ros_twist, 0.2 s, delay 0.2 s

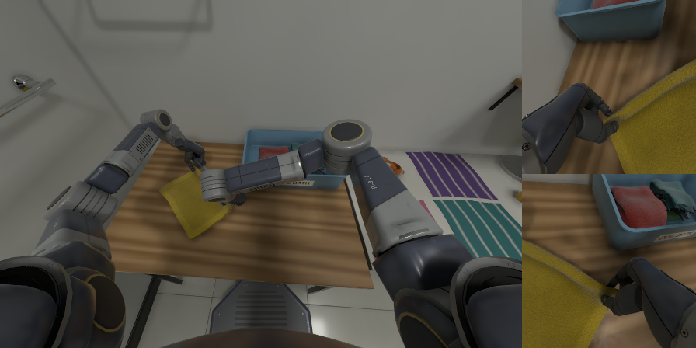R 419 128 49, -6 40 -92, 70 -64 -32, 0, tips 14 38 124, 16 55 125, 7 45 63, -10 43 56, -22 42 51. L 581 278 48, -29 17 -94, -62 72 32, 0, tips 17 -36 124, 17 -53 124, 7 -45 62, -10 -43 56, -22 -42 51. Base. Head 0 52. Camera 109 2 614, 61 0 -79, 0 -100 0

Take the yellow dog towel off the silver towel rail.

right_twist: {linear: {x: 0.021, y: -0.023, z: -0.043}, angular: {x: 0.04, y: 0.08, z: 0.04}}
right_gripper: {position: 0.000}
right_thumb: {thumb_x: 0.000, thumb_y: 0.000, thumb_z: 0.000}
right_index: {index_x: 0.000, index_y: 0.000, index_z: 0.000}
right_middle: {middle_x: 0.000, middle_y: 0.000, middle_z: 0.000}
right_ring: {ring_x: 0.000, ring_y: 0.000, ring_z: 0.000}
right_little: {little_x: 0.000, little_y: 0.000, little_z: 0.000}
left_twist: {linear: {x: 0.022, y: -0.022, z: -0.041}, angular: {x: 0.04, y: 0.02, z: -0.02}}
left_gripper: {position: 0.000}
left_thumb: {thumb_x: 0.000, thumb_y: 0.000, thumb_z: 0.000}
left_index: {index_x: 0.000, index_y: 0.000, index_z: 0.000}
left_middle: {middle_x: 0.000, middle_y: 0.000, middle_z: 0.000}
left_ring: {ring_x: 0.000, ring_y: 0.000, ring_z: 0.000}
left_little: {little_x: 0.000, little_y: 0.000, little_z: 0.000}
cmd_vel: {linear: {x: 0.000, y: 0.000}, angular: {z: 0.00}}
head: {pan: 0.00, tilt: 0.00}
